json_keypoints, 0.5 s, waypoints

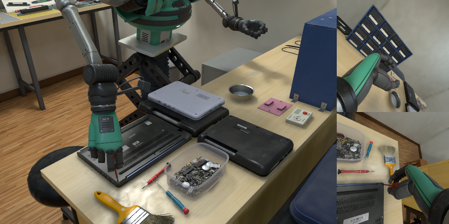R 319 -674 87, -20 8 -98, 71 -67 -20, 10, tips 15 33 124, 24 59 125, 5 57 125, -10 44 56, -22 42 50. L 363 211 207, 37 -93 -2, -93 -36 -3, 42, tips 15 -18 124, 23 -75 126, 6 -75 125, -10 -40 66, -21 -39 60. Base. Camera 765 -1092 584, -47 72 -51, 84 54 -2
{"right": {"points": [343.1, -683.6, 204.0, 308.2, -664.2, 89.9, 329.4, -684.2, 83.9], "thumb": [15.1, 33.1, 124.1], "index": [23.9, 58.7, 125.1], "middle": [5.4, 56.8, 124.8], "ring": [-10.0, 43.8, 55.9], "little": [-21.6, 42.3, 50.5]}, "left": {"points": [319.1, 322.7, 209.4, 334.2, 199.8, 205.8, 391.7, 222.3, 207.8], "thumb": [14.5, -18.1, 124.5], "index": [23.2, -74.8, 125.6], "middle": [5.9, -74.9, 125.4], "ring": [-10.2, -40.4, 66.1], "little": [-21.4, -38.8, 59.6]}, "base": [0.0, 0.0, 0.000]}

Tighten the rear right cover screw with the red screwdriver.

{"right": {"points": [334.7, -693.0, 200.5, 314.8, -662.9, 85.5, 321.0, -682.1, 81.3], "thumb": [15.6, 50.0, 118.3], "index": [21.9, 49.0, 121.5], "middle": [5.5, 52.1, 122.8], "ring": [-9.9, 43.6, 55.7], "little": [-21.2, 42.4, 50.5]}, "left": {"points": [319.4, 322.9, 209.2, 334.3, 200.0, 205.7, 392.1, 222.6, 207.7], "thumb": [14.6, -18.2, 124.5], "index": [23.2, -74.9, 125.5], "middle": [5.9, -75.0, 125.4], "ring": [-10.2, -40.5, 65.6], "little": [-21.1, -38.8, 59.6]}}
